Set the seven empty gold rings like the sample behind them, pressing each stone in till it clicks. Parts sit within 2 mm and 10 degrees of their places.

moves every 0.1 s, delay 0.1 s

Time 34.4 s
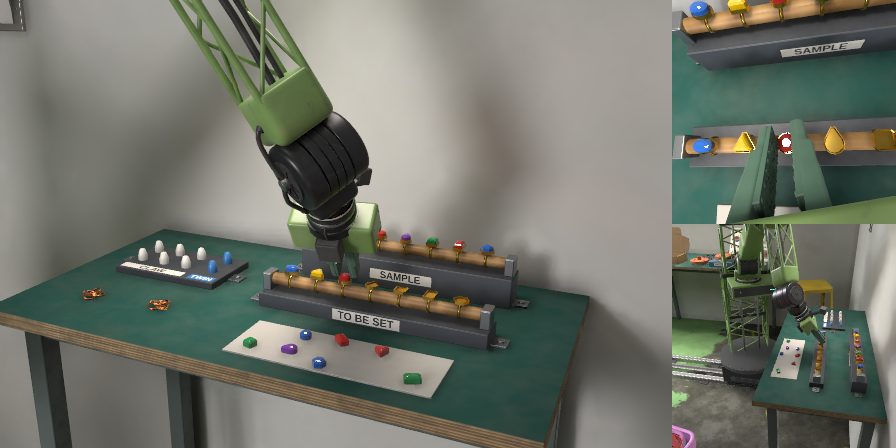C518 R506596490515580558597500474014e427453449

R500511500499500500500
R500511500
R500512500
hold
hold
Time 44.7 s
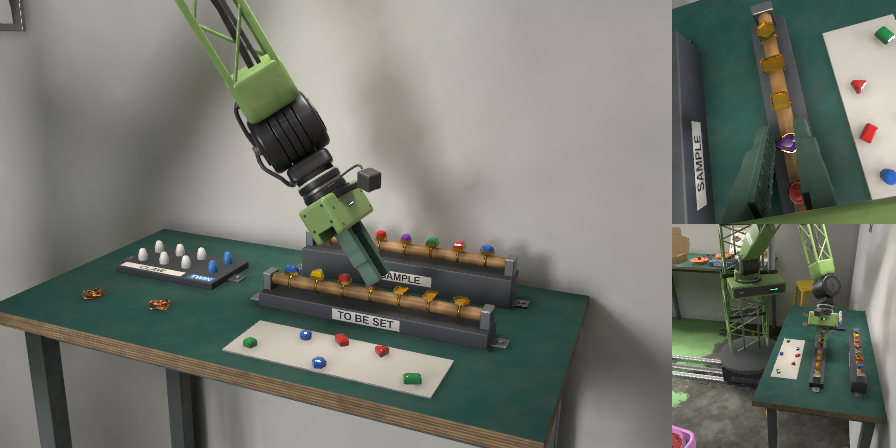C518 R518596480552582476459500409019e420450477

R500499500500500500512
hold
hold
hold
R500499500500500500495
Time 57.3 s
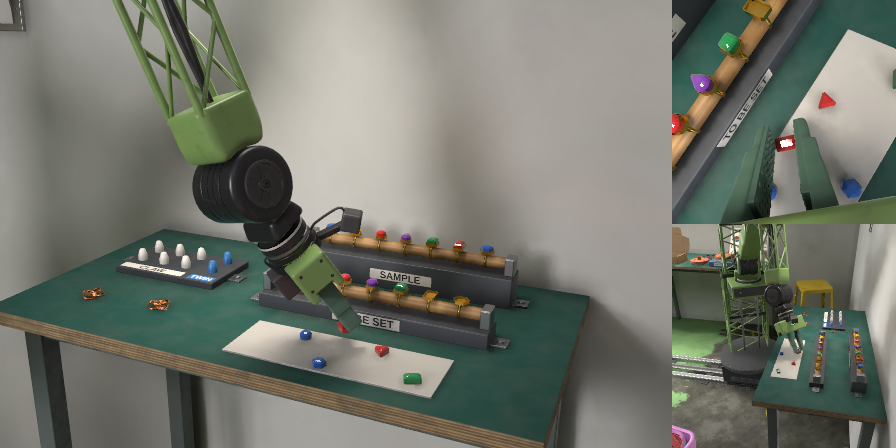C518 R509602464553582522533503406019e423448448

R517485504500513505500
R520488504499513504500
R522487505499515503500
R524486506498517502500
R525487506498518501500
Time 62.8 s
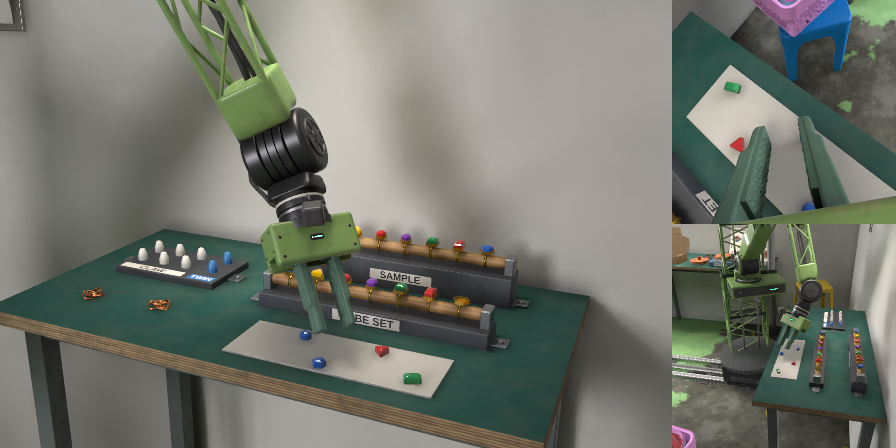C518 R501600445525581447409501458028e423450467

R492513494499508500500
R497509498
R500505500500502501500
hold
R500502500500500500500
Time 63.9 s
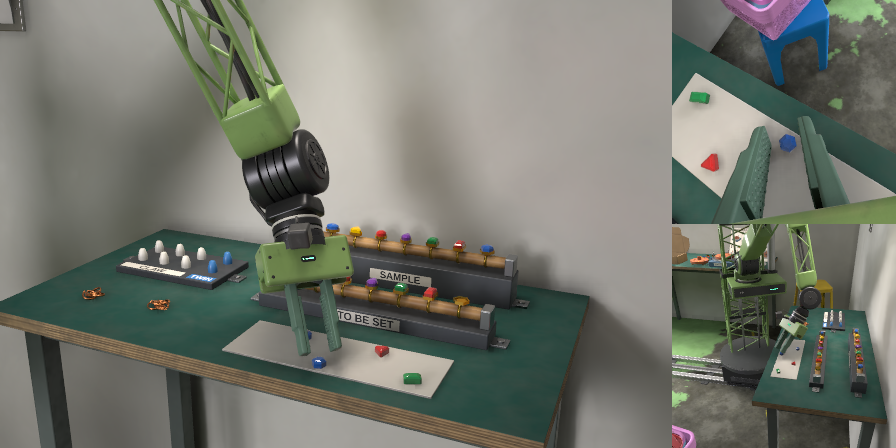C518 R497605443519580444405500468028e427455467

R500507500
R500505500
hold
hold
R500500500500500500472
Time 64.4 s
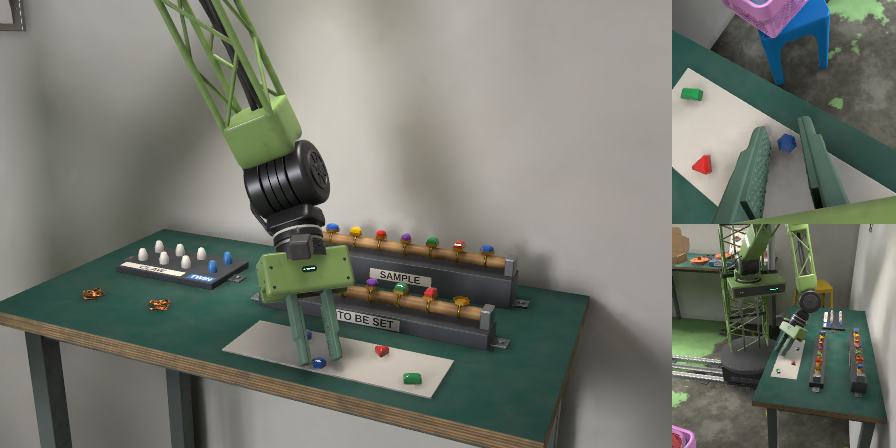C518 R498608443519580444405500468028e429457467

hold
hold
hold
hold
hold
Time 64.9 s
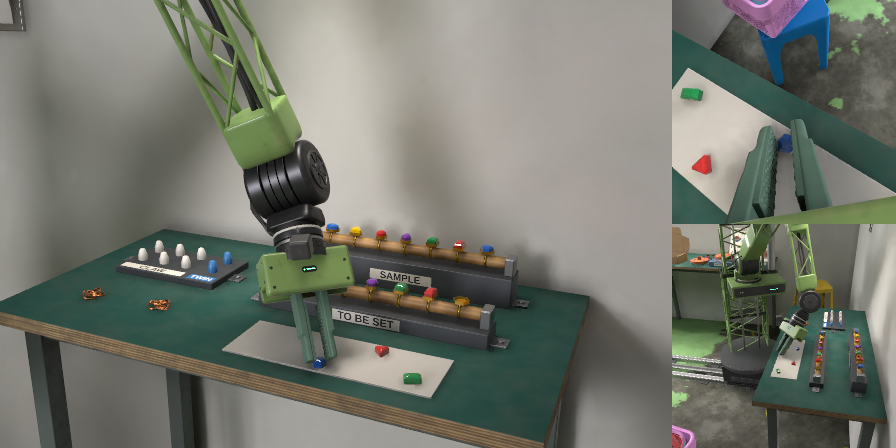C518 R498608443519580444405500468015e429457467

R500499500
R501493500500499500500
R503486501500497500500
R512480506501492500500
R523478511503487500500
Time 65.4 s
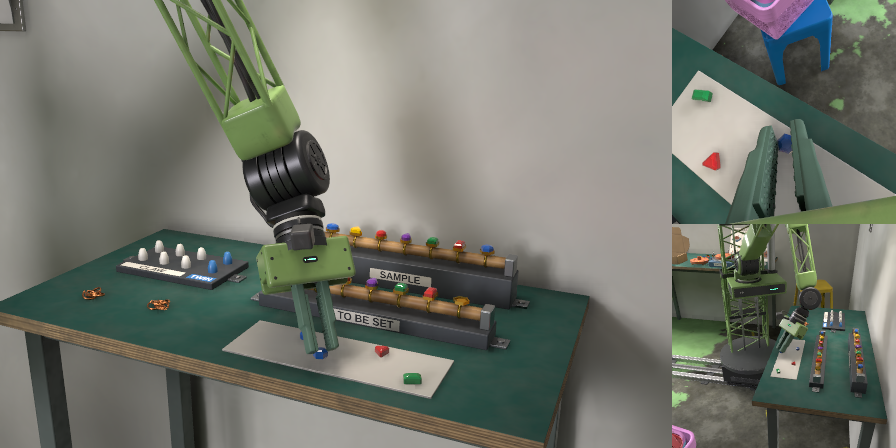C518 R499604443521581445406500465014e427455467

R533480515503484500500
R538485517502483500500
R541490519501483499500
R541489519501482499500
R540488520501482499500
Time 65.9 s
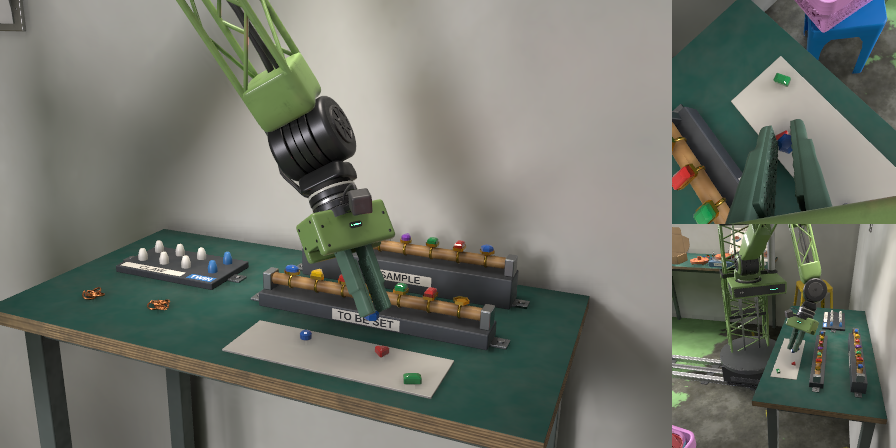C518 R517595452535582456421501439014e425452466

R540489519500482498500
R540490519499482498500
R540492519499482498500
R538496519499483498500
R534500517498485498500
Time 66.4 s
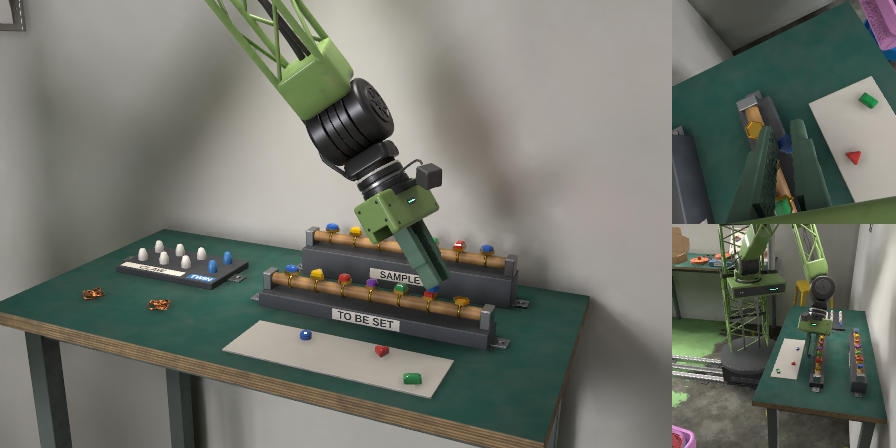C518 R538590463550581469445502417014e427455467

R523506511498489499500
R511509505499493500500
R504508502
R501506501500499500500
hold
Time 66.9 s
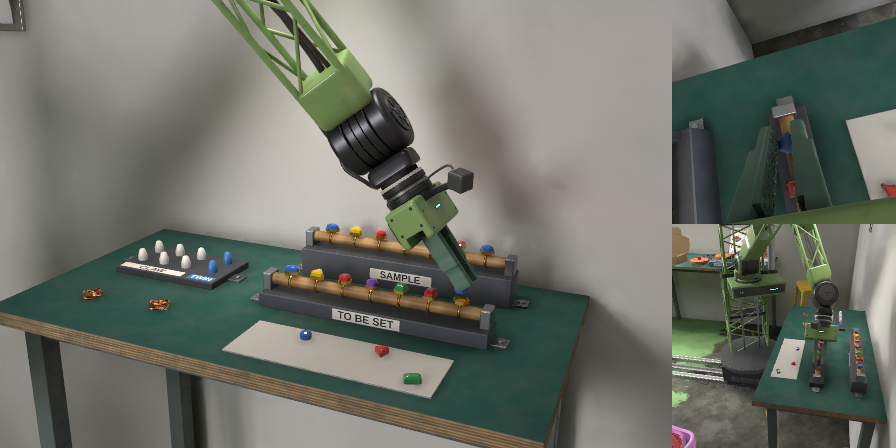C518 R547593467554580475457500410014e432461467

hold
hold
R500503499
R500505498500499500500
R500506498
R500505499
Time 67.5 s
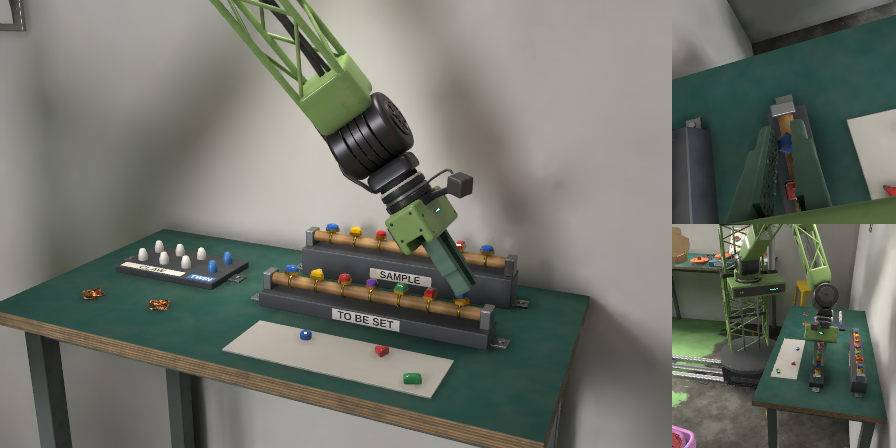C518 R547595467554580475458500409014e432462467

R500506500
R500506500
R500509500
R500511500
R499511500
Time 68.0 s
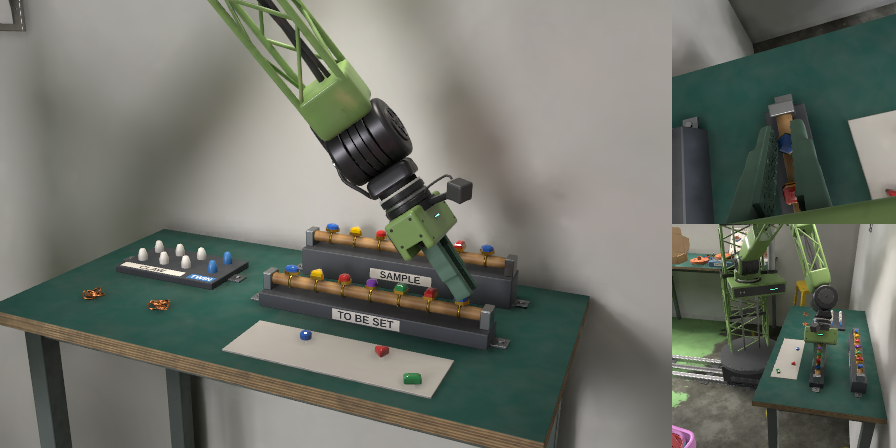C518 R547596467555580475458501409014e433463467

R499512500
hold
hold
R499508500
R499504500
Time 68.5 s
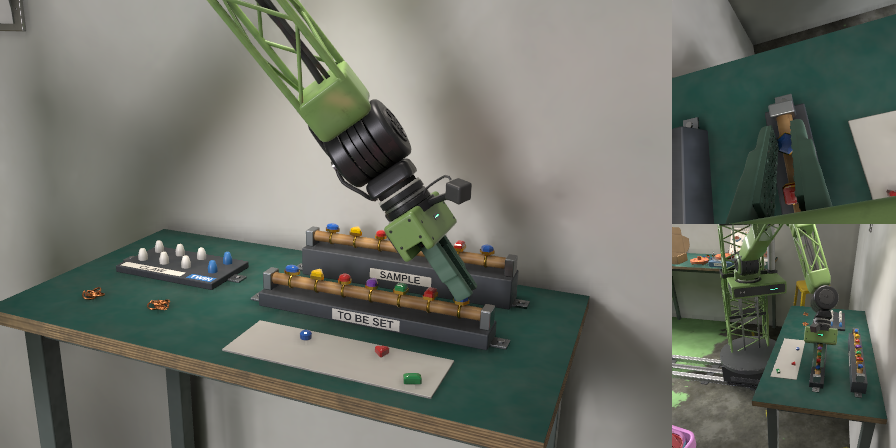C518 R547596467556579475458501409014e433463467

R499501500
R499499500
hold
hold
R499499500500500501512
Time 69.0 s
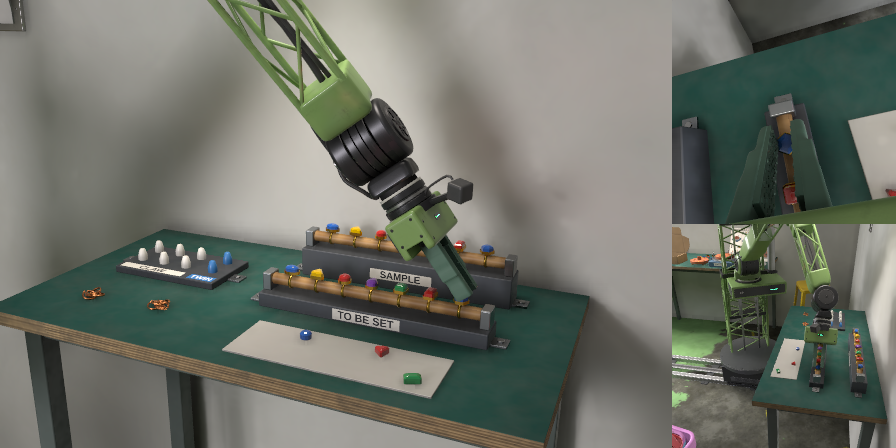C518 R547596467555580475458500409015e433463467

hold
hold
hold
R500499500
R500495500
R500489501500500500540
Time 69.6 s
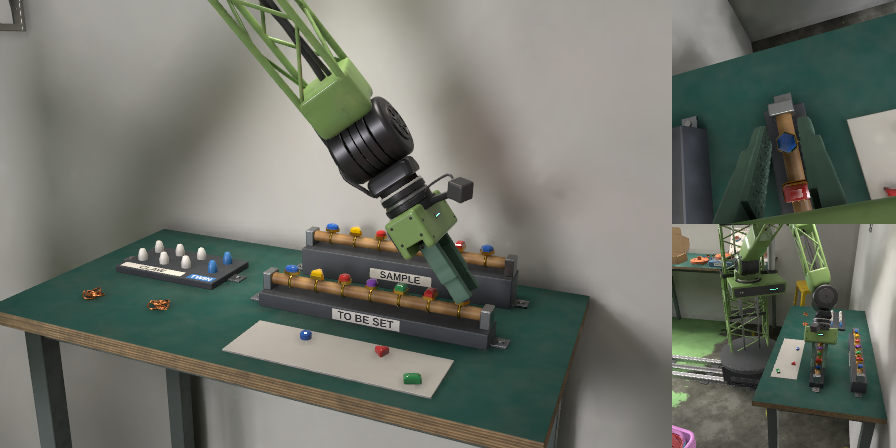C518 R547596467554580475458500409027e433462467

R498479502500500500540
R494469503500500500540
R488463505500500500540
R483462508500500500540
R480465509500500500536
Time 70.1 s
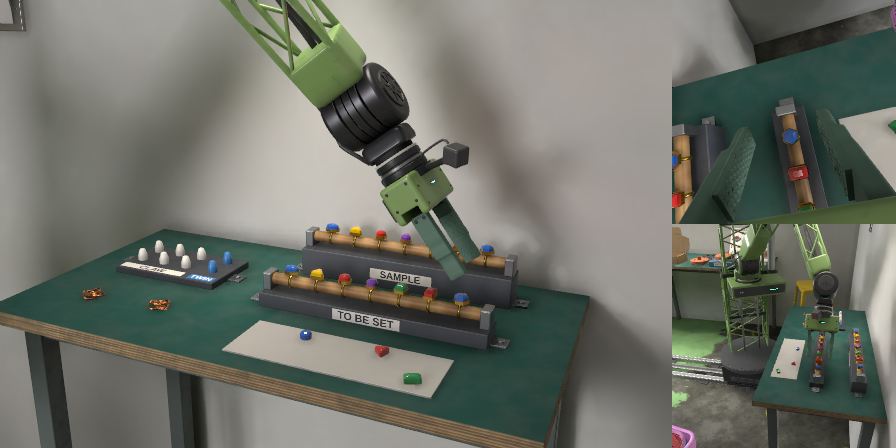C518 R544583468554580475458500409068e426454467

R481469509
R486477507
R491486505
R496495502
R499499500
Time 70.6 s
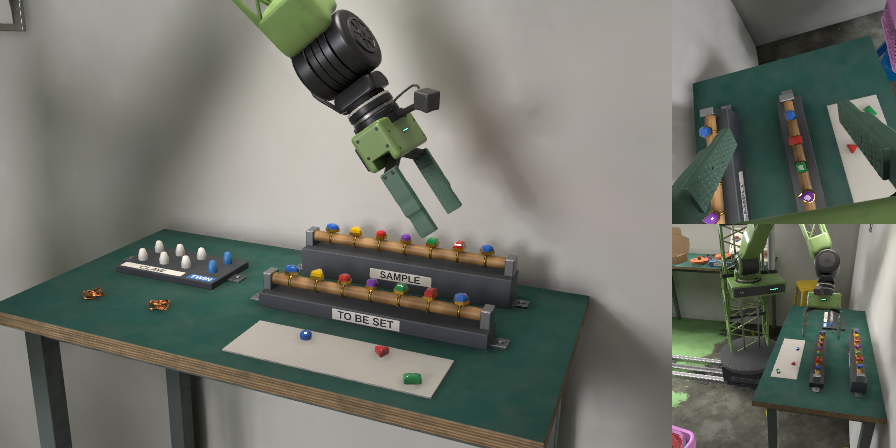C518 R536569472554580475459500409104e416443468

hold
hold
hold
hold
hold
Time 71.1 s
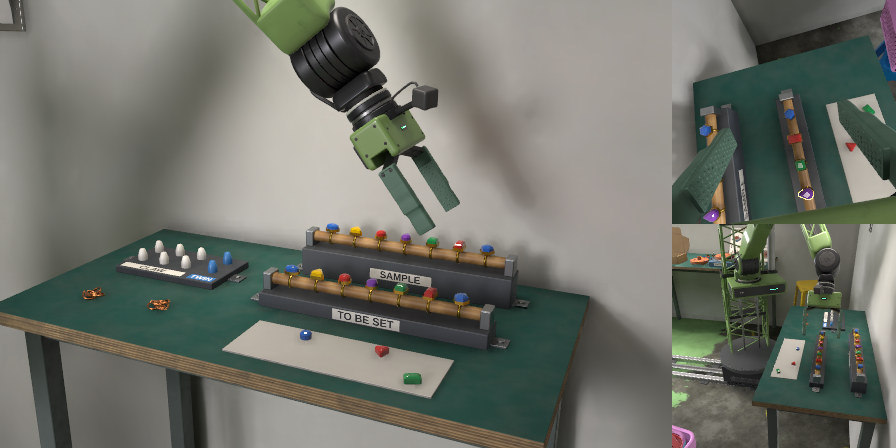C518 R535568472554580475458500409104e415442468

hold
hold
hold
hold
hold
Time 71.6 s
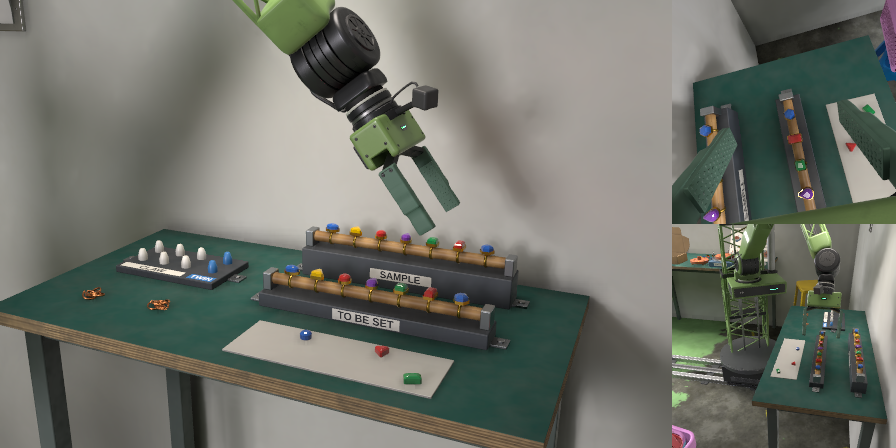C518 R535568472554580475458500409104e415442468

done
